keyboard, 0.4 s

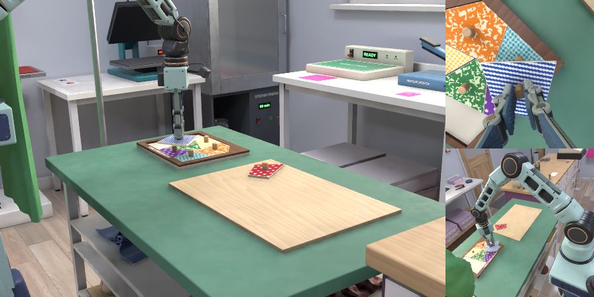R -136 386 1530, -2 100 0, -2 0 -100, 13. Base. Camera 477, -1 28 96, 100 4 0

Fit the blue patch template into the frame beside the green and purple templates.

> a36 f2 w84 e19 x13
